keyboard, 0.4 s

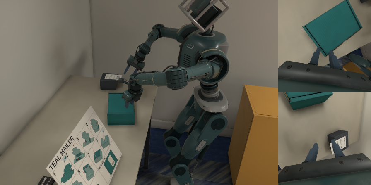R -43 843 1736, -48 88 3, -88 -48 4, 44. L -29 847 1364, -18 92 34, 70 -12 70, 30. Base. Camera 986, 1 49 87, 100 -3 0

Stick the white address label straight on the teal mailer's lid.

R> a1 f11 w67 i1 j21
